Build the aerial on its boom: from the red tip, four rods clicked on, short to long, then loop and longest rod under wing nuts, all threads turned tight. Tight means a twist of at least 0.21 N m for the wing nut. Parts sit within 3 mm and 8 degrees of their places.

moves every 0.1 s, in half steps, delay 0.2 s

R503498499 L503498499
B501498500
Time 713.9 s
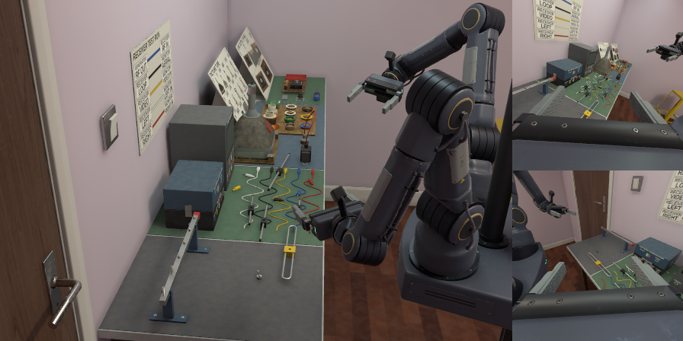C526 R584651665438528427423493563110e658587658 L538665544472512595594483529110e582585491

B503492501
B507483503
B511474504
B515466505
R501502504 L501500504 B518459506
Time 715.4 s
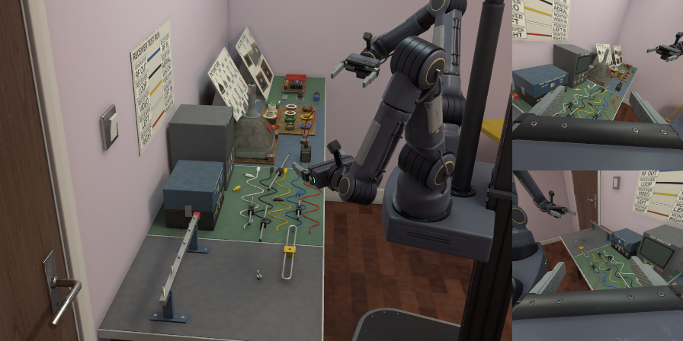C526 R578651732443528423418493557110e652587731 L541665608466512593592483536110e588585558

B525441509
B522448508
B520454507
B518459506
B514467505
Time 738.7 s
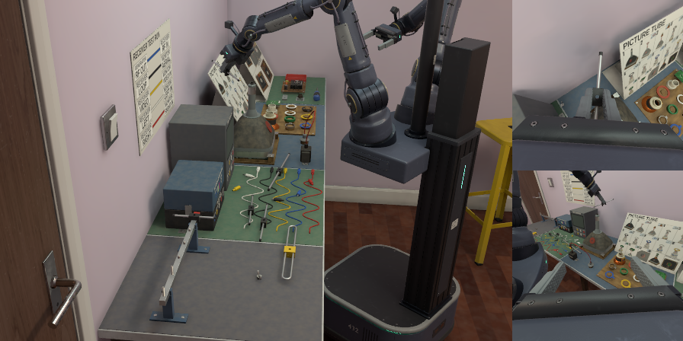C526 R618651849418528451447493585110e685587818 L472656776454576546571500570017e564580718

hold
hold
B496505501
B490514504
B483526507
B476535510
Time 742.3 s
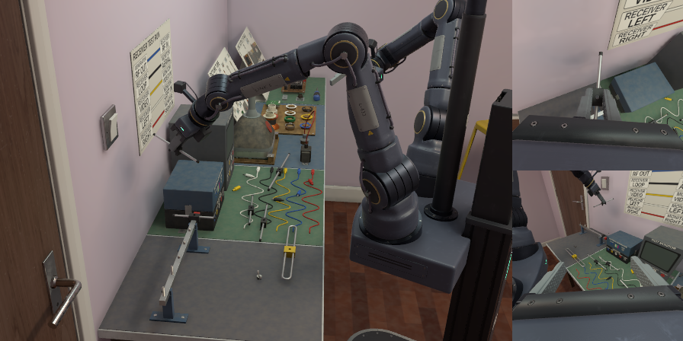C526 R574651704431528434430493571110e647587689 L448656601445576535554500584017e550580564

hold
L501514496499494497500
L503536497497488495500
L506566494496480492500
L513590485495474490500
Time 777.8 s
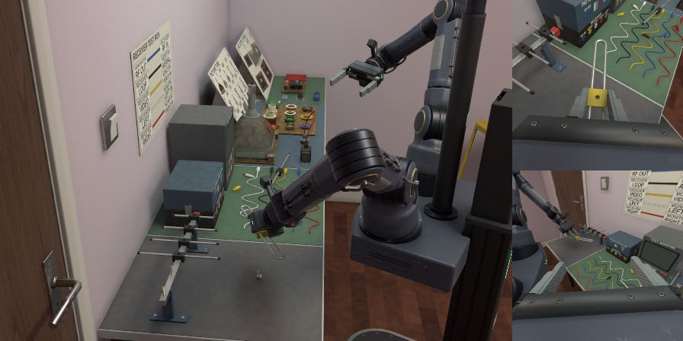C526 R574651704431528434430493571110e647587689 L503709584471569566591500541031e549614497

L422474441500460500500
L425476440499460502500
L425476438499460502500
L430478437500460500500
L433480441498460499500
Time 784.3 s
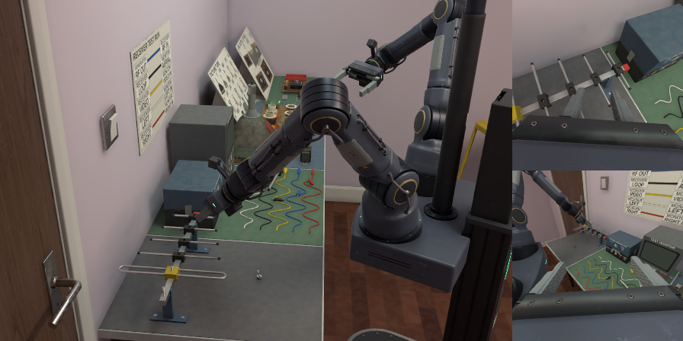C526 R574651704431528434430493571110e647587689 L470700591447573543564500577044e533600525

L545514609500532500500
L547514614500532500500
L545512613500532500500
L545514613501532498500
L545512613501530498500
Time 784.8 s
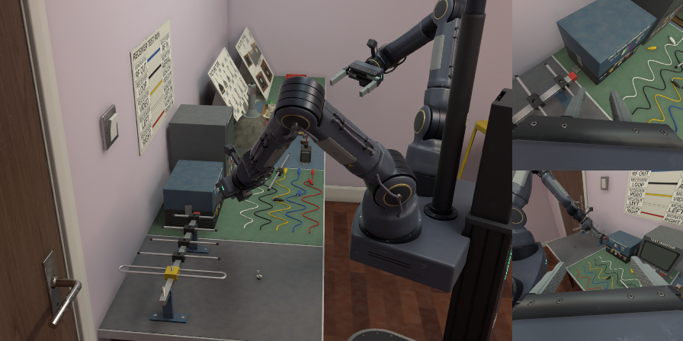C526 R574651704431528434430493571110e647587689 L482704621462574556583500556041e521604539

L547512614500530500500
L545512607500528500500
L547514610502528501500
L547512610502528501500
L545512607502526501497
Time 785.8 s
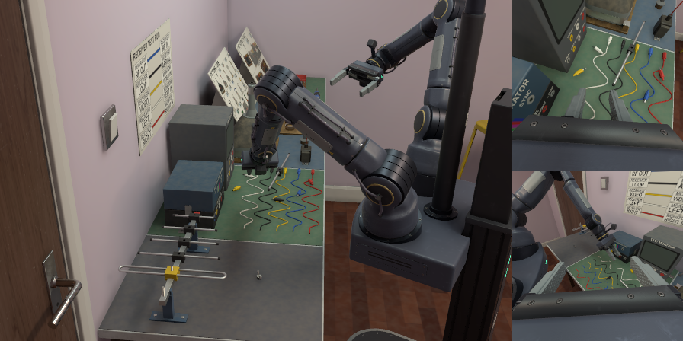C526 R574651704431528434430493571110e647587689 L505712678495573568600500508038e517612588

L543516607504524501500e524544588
L544520605504524499500e527552586
L544524605504524499500e532560588
L540532597502522501500e530570581
L534540584502518501500e528576570
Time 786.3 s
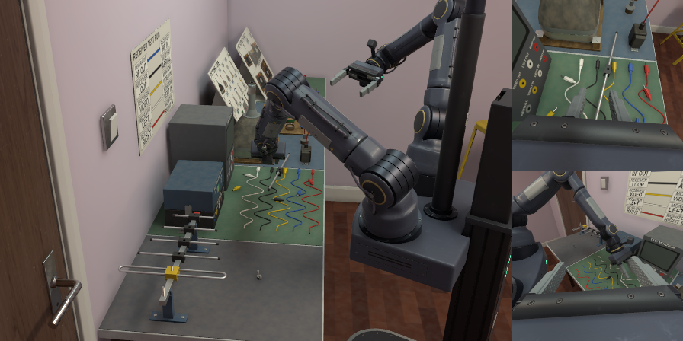C526 R574651704431528434430493571110e647587689 L516717707511572569599499485038e524623612

L523540558503512499500e518568548
L511532531503508499500e510550528
L503518511
L499506502
hold
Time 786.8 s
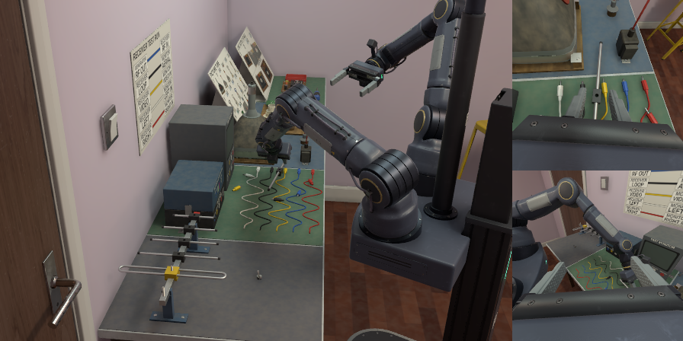C526 R574651704431528434430493571110e647587689 L523725723520571567596499473038e529636623

hold
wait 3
L499496496
hold
hold
hold
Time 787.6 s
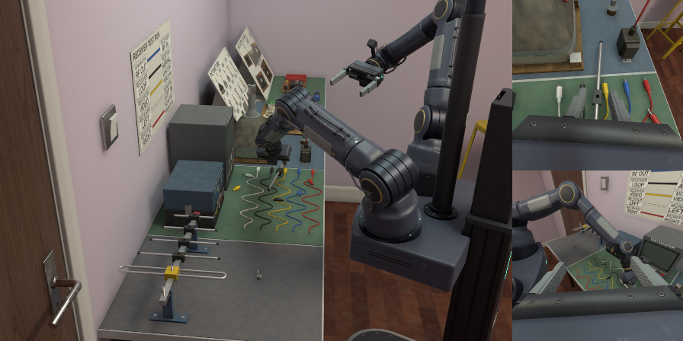C526 R574651704431528434430493571110e647587689 L522726723520571568596499473038e529637624

L503512503
L506524508501500503492
L507532511
L506528508502502501500
L505524504
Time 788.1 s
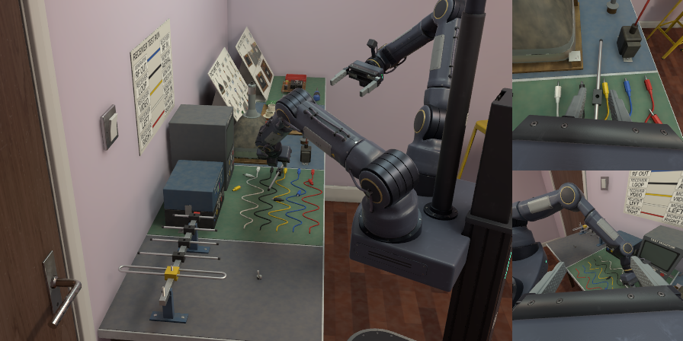C526 R574651704431528434430493571110e647587689 L523730725519571568596500473038e530641625

L502514501
L500506500
hold
hold
L501496498500500500470
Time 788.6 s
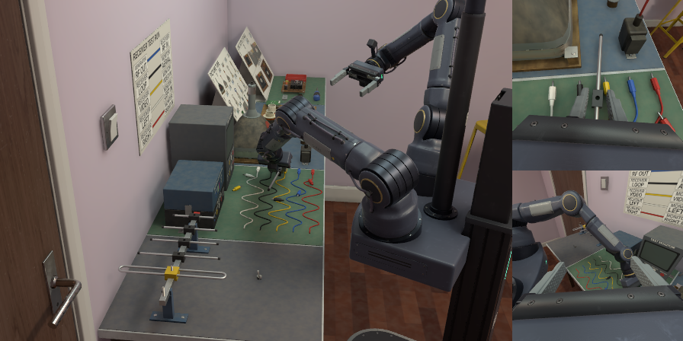C526 R574651704431528434430493571110e647587689 L523734726520571568596500472030e530645626

L501498498
hold
hold
hold
hold
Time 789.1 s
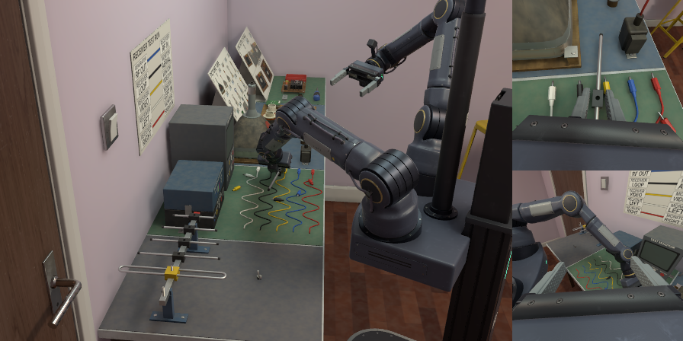C526 R574651704431528434430493571110e647587689 L523735726520571568596500472017e530645626

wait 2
L499480491500496500500
L495460482500494500500
L489436463502490501500
L482426444502486501500
L477424423502484501500
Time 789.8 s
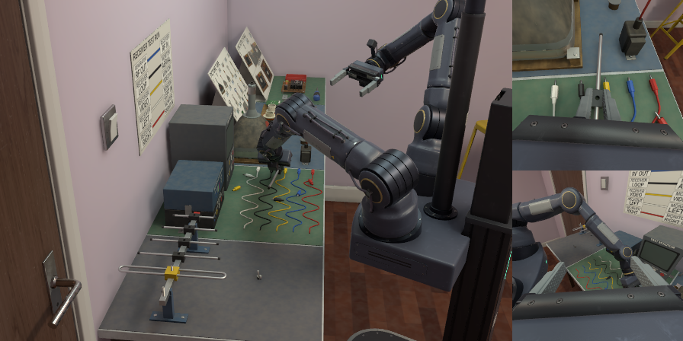C526 R574651704431528434430493571110e647587689 L523729724518571568597500475017e528637623

L473430409501482498500
L469440400501480498500
L465446394503480499500
L466456390502480501500
L465462388502478501500
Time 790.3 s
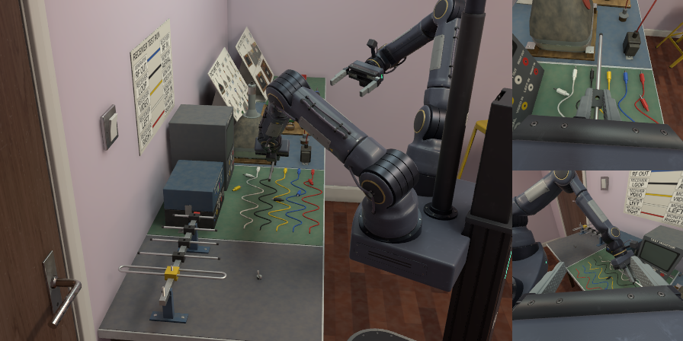C526 R574651704431528434430493571110e647587689 L516712703506570572600500491017e520617601

L466466390503478499500
L462470389503478499500
L462472385503478499500
L463476387500478500500
L461478387500478500500
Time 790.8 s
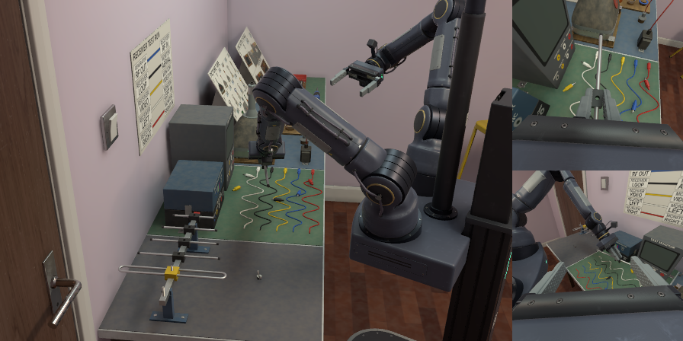C526 R574651704431528434430493571110e647587689 L507703675492568573599500510017e513610571

L461480387502478501500
L461482387502476501500
L460484384500474500500
L460484384500474500500
L461486387500476500500
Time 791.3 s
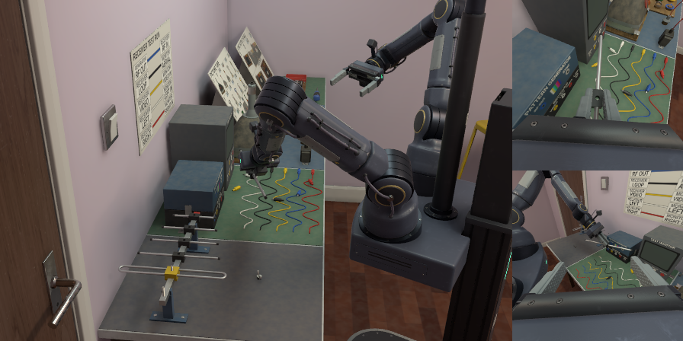C526 R574651704431528434430493571110e647587689 L496698645477567570595501531017e518606543

L461488387500474500500
L460490384500472500500
L459490386500474500500
L460492384500474500500
L458492381500472500500
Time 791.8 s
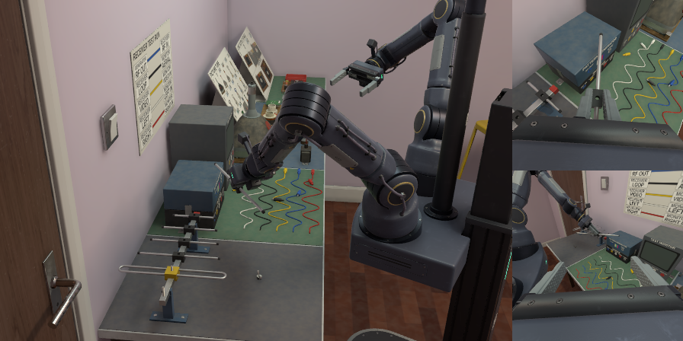C526 R574651704431528434430493571110e647587689 L486695616462568563586500552017e531602523

L460494382500470500500
L458496381500470500500
L460498384500470500500
L458498381498468499500
L460498384498468499500
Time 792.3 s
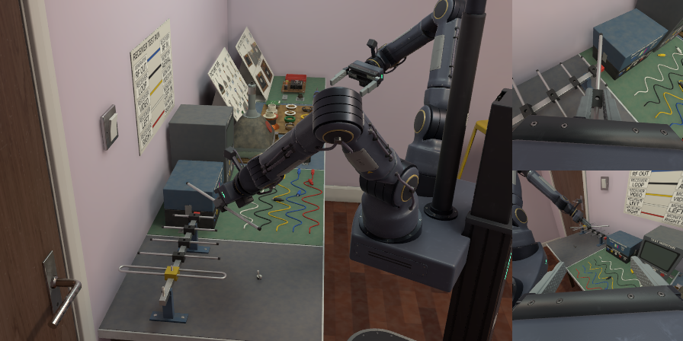C526 R574651704431528434430493571110e647587689 L475694586447568551570500572017e545601511

L458498381498468499500
L460502382500468500500
L460504384499466497500
L457508381499464497500
L455510385499464497500
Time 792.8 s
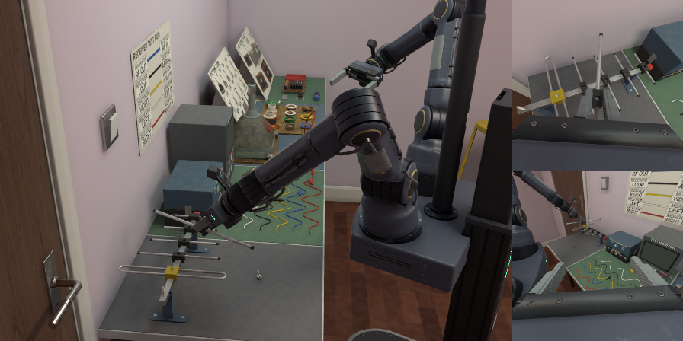C526 R574651704431528434430493571110e647587689 L464694556436569534547500588017e552600508

L455518385498464499500
L452526396498466499500
L451534411499470497500
L460534443499478497500
L471530472500488500500
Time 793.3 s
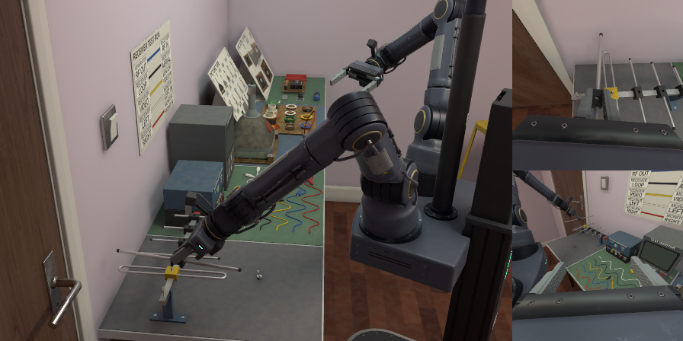C526 R574651704431528434430493571110e647587689 L452699528430570513518500598017e546603508

L488518492
L497506497500498500500
hold
L502496501
hold
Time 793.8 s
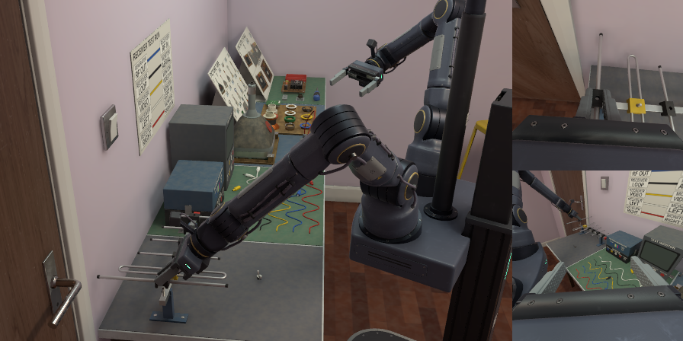C526 R574650704431528434430493571110e647587689 L447704522430571507510500599017e542607507

L503500503
L504502508
L502506507499502502500
L501508503
L503510499e496510494
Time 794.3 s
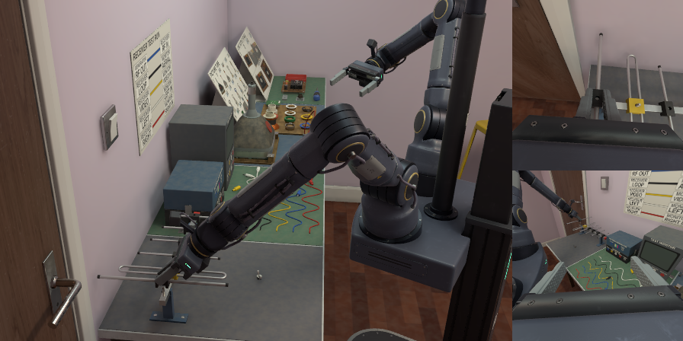C526 R574651704431528434430493571110e647587689 L447705523430571507510500599017e542608506

L503510499e494508498
L502510501e496510494
L503510499
L503512499
L503516499
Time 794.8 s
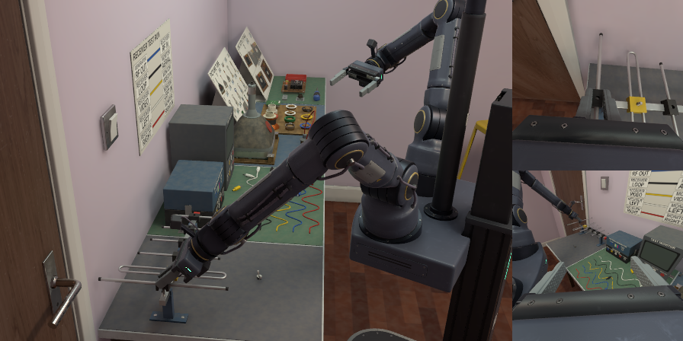C526 R574650704431528434430493571110e647587689 L447707523429570507511501599017e541610505

L503500499
hold
hold
hold
L502496501
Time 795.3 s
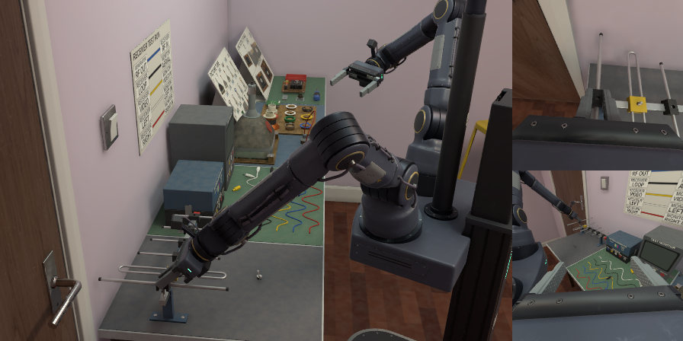C526 R574651704431528434430493571110e647587689 L447708523429570507511501599017e541610505

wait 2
L502496501
L504496501503500499500
L504500501
L503506499
L503512499
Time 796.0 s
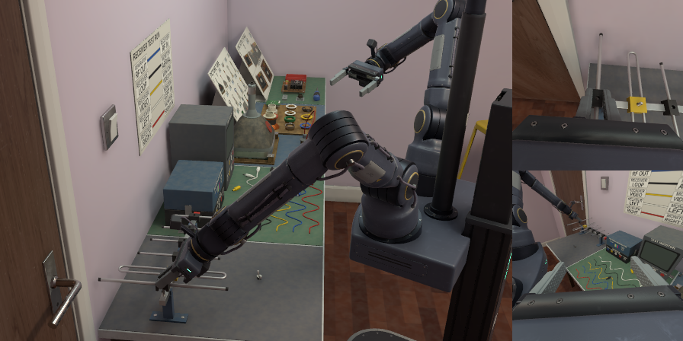C526 R574650704431528434430493571110e647587689 L447707523430571508511499599017e541609505

L503516499
L503522499
L501500498501500498500
hold
hold
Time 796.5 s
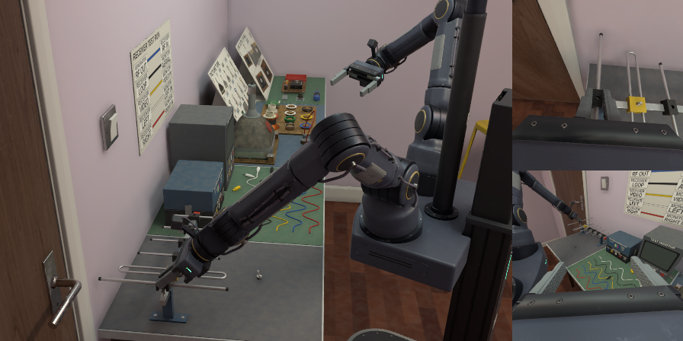C526 R575651704430528434430493571110e647587690 L447707523429570508511500599017e542611504

hold
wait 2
L504498501
L504496501
hold
L503502499
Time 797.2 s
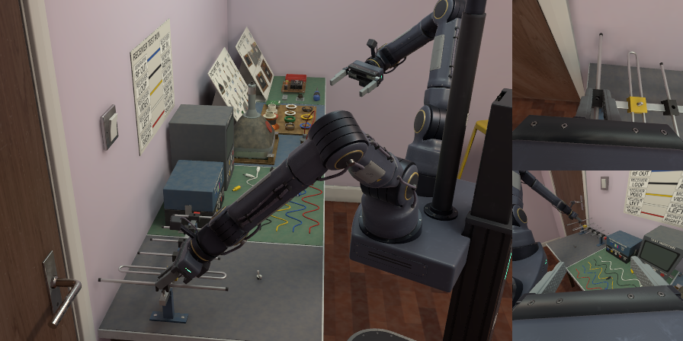C526 R574650704431528434430493571110e647587689 L447707523430571508511500599017e541610505

L501506498
L503512499
L503516499
L503520499
L501500498500500500500
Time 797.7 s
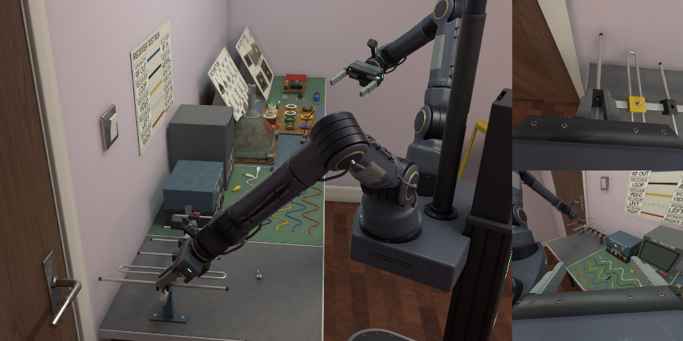C526 R574650704431528434430493571110e647587689 L447707523429570508511500599017e542611504

L501500498501500498500
hold
hold
hold
hold
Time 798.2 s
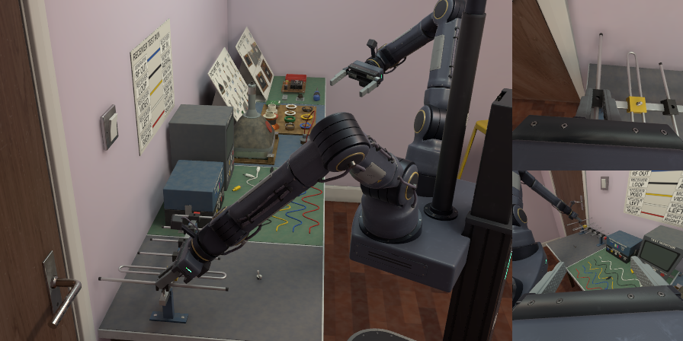C526 R574651704431528434430493571110e647587689 L447707523429570508511500599017e542610504

L503500497501498498500
L504500495
hold
hold
hold
hold
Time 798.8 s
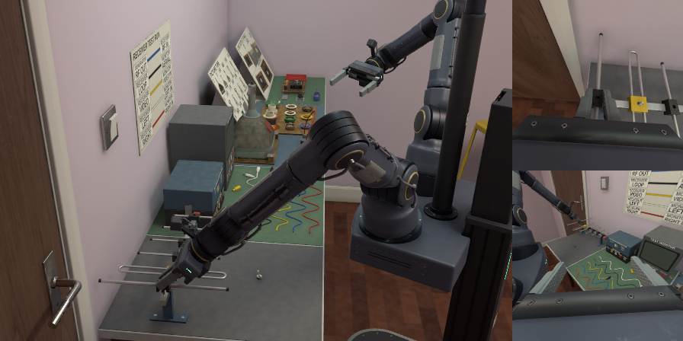C526 R574650704431528434430493571110e647587689 L447708522430571507510500599017e541610505

hold
hold
L504498501
hold
hold
hold
L502498501
L500498500
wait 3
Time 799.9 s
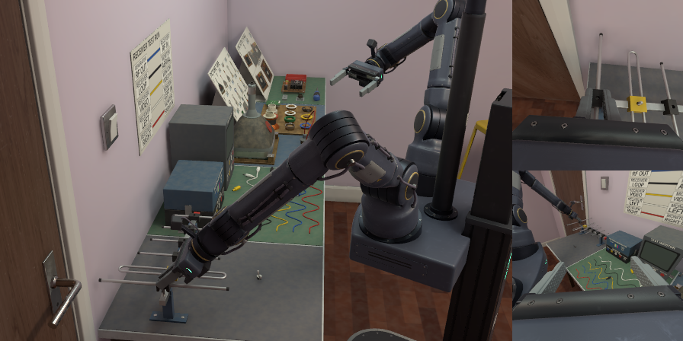C526 R574651704431528434430493571110e647587689 L447707523430571507510500599017e541610505

L501498498
hold
L501500498
hold
L501500498
L502502501
L502504501
L502506501
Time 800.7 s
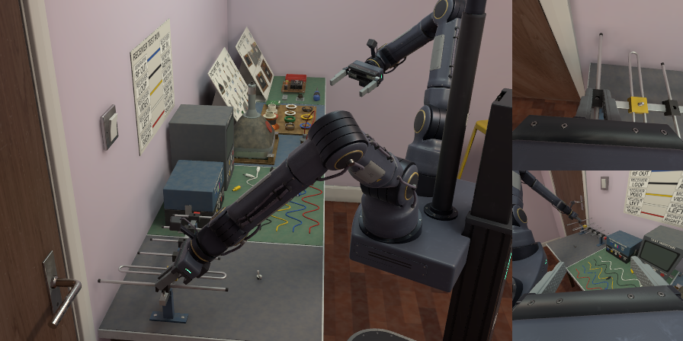C526 R574651704431528434430493571110e647587689 L447708522430571508510500599017e541610505

L501508498
L501508498
L501510498
L502510501
L502512501
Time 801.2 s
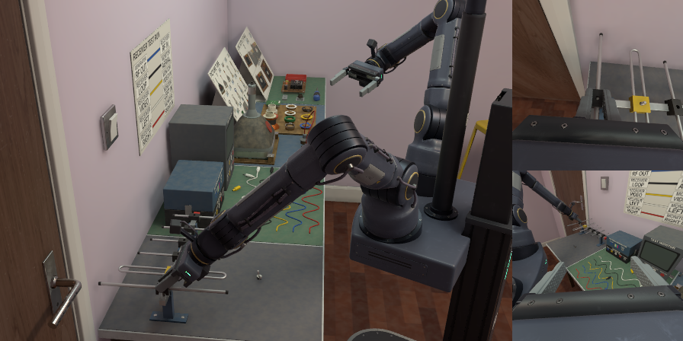C526 R574651704431528434430493571110e647587689 L447710522430571508510500599017e540612504

L502510501
L500510500
L500510500
L500510500
L500510500
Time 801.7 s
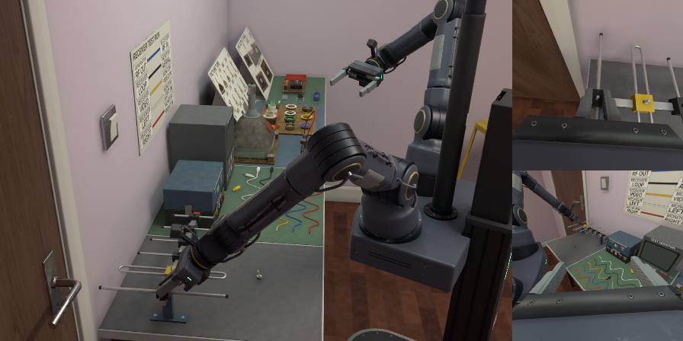C526 R574650704431528434430493571110e647587689 L447713522430571507510500599017e540615502

L501512498
L500500500
hold
L500500500
hold
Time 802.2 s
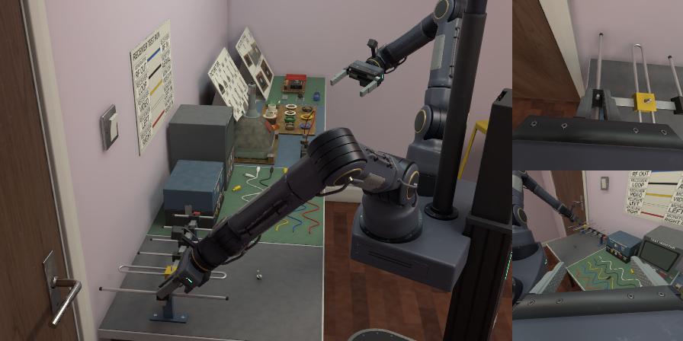C526 R574651704431528434430493571110e647587689 L447714522430571507510500599017e540616501

hold
hold
L500500500500500500513
hold
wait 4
L503496499
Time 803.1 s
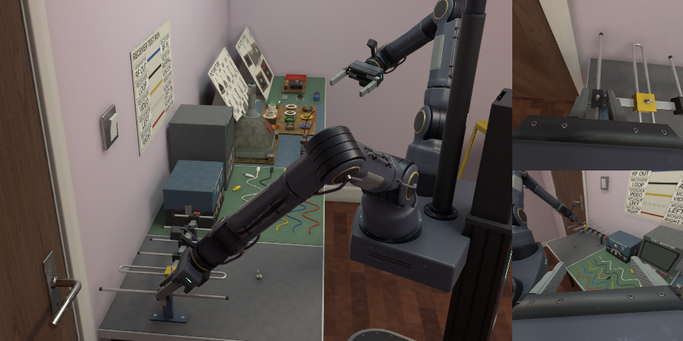C526 R574651704431528434430493571110e647587689 L447714522430571507510500599030e539616501

L503484499
L504468499500498500500
L506444508499492502500
L506420521501484503500
L503412543501476504500
L498420565500468506506
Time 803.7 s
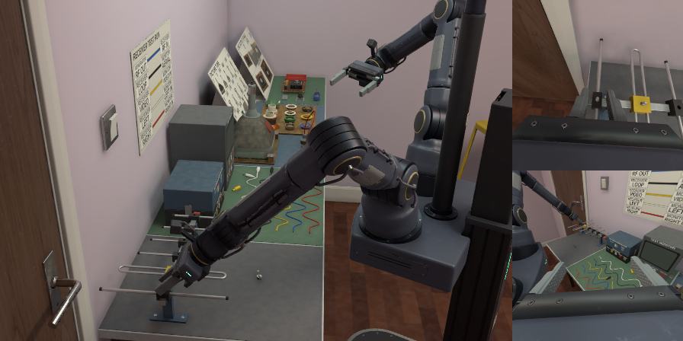C526 R574650704431528434430493571110e647587689 L447706523429570505507500600030e542606508

L497432581500462506500
L496438585498462506513
L495440587498462506500
L495440587498462506506
L495438587499462504500
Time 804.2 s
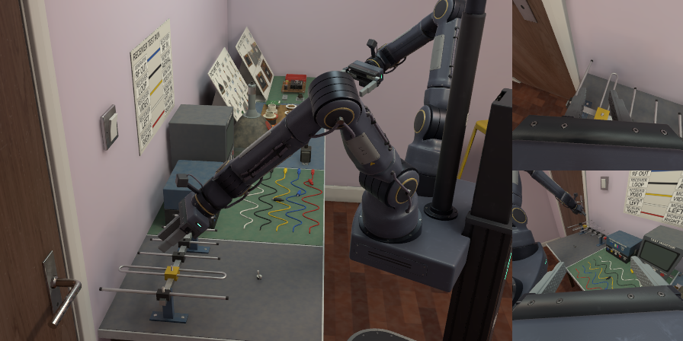C526 R574651704431528434430493571110e647587689 L446687542427567483477500597043e539595526

L494434590497464503500
L494434590497464503500
L494436589497464501500
L494440582499464502500e444528562
L497446573499466502503e447530565
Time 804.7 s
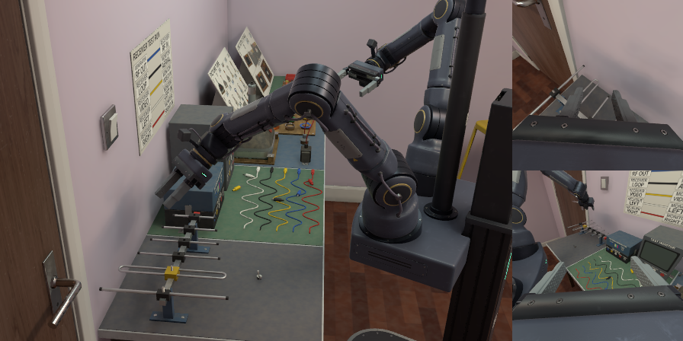C526 R574651704431528434430493571110e647587689 L444673562433564462450500587049e530596536

L500458552497472503500
L502472528497480503500
L502486507497488501500
hold
L501498498
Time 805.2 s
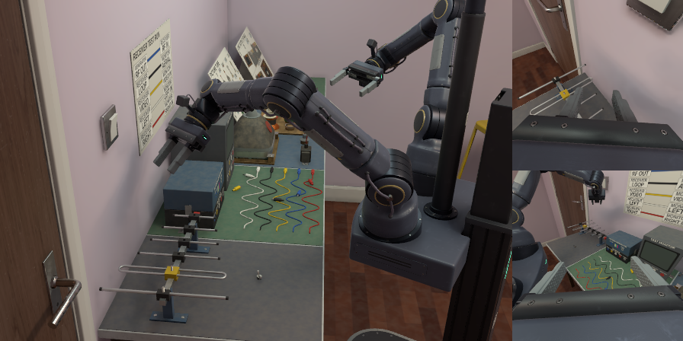C526 R574651704431528434430493571110e647587689 L444661579445562444429500570052e520602550

hold
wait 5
L501500496
hold
hold
hold
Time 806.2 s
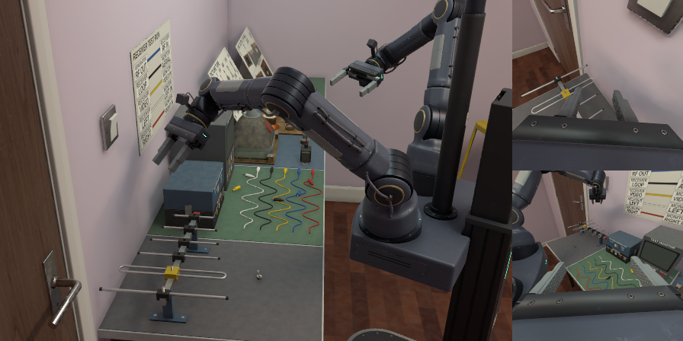C526 R574651704431528434430493571110e647587689 L444661579446562443428500569052e519602551

B501499500
B504493498
B509482496
B514470493
B520459491
L504496506 B524452488
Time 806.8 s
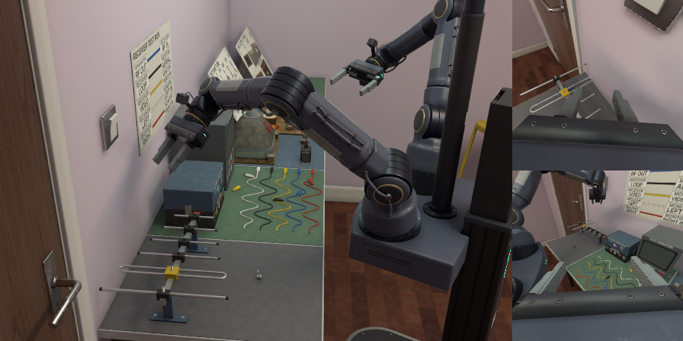C526 R575650709430529435430493571110e649587696 L443661584446562444428500569052e519602559

B527445487
B529441486
B530440486
B529441485
B528442486
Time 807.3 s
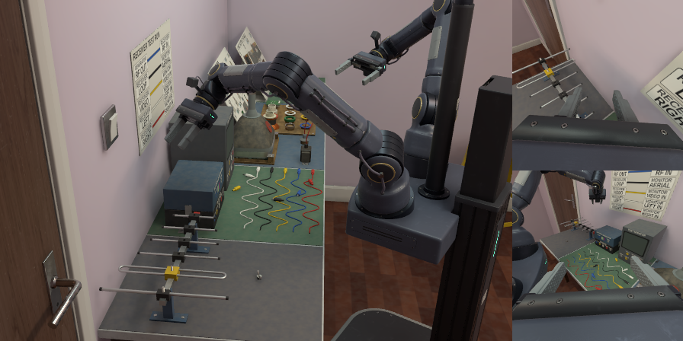C526 R582651737428528437433493574110e655587719 L446661618444562446431500572052e521602587

B526448487
B522457490
B517467492
L499500491502500501500 B511476495
B506488497
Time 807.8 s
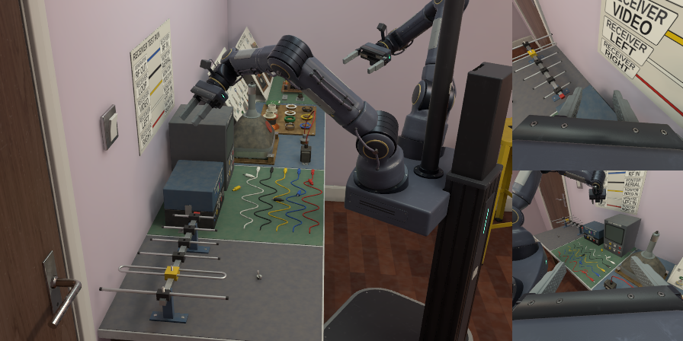C526 R593651772425528441437493577110e665586751 L451660660441562448434501576052e524602626

B504493498
B508488496
B515477494
B522467491
B527459489
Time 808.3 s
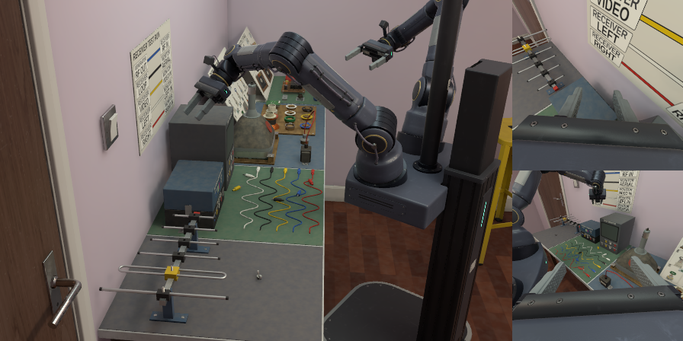C526 R596650779424529442438493578110e667587760 L452661669440562450436500576052e525602636

B532450487
B535446487
B537444486
B538443485
B535445485
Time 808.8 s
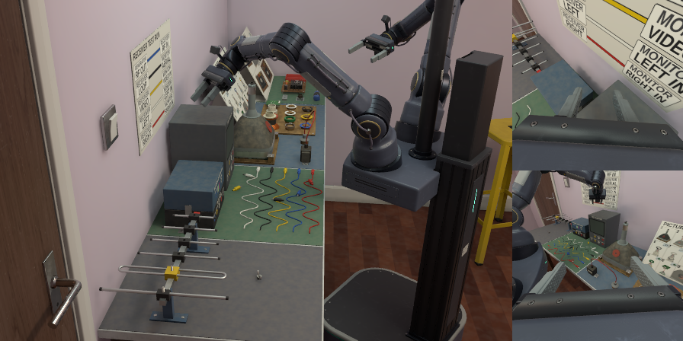C526 R603650810421528445441493581110e674587788 L455661706438562452439500579052e526602671

B533449486
B530455488
B525463490
B518472493
B511482495
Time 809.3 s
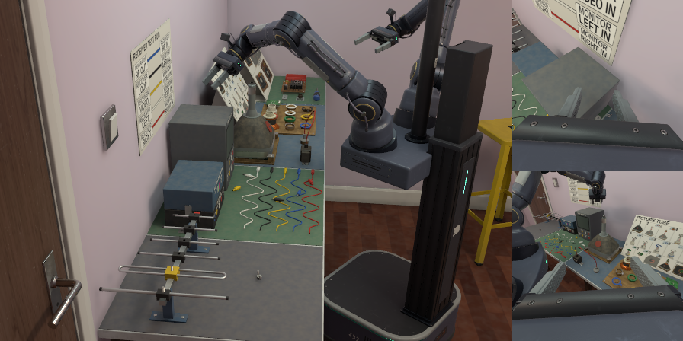C526 R614651843419528449445493583110e683587815 L461660745436562455443500582052e529602705

hold
hold
hold
hold
hold
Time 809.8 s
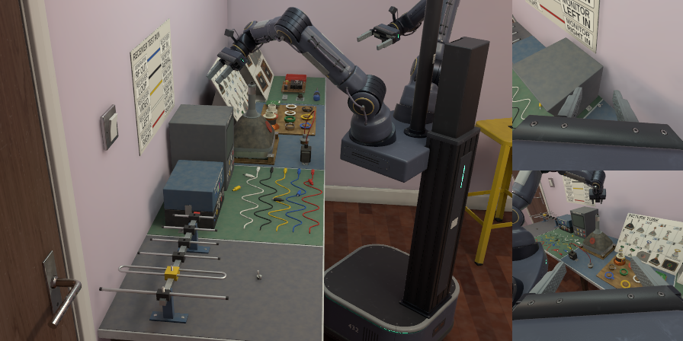C526 R616650849418528450446493584110e684586819 L462660754435562456444500583052e530602711

hold
hold
L499508496503496497500
L497522495504492493500
L495552496508488488500
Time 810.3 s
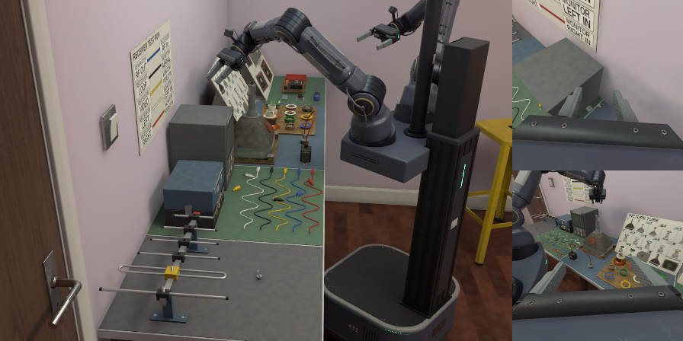C526 R616651849418528450446493584110e684587820 L462661754436563456443500582052e530602711

L495580496511486485500
L488600498514480483500
L481604500516476484500
L470602501513476487500
L461600496509478492500
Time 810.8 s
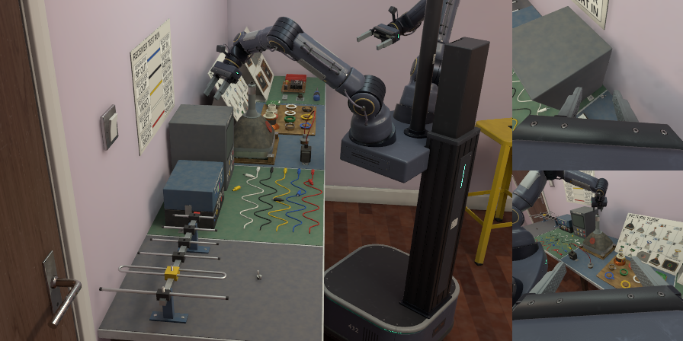C526 R616651849418528450446493584110e684587820 L459681754452574454431500573052e522613715

L458594495503482499500
L458596493499484502500
L465600493499488502500
L470600490499492502500
L476594490499494502500
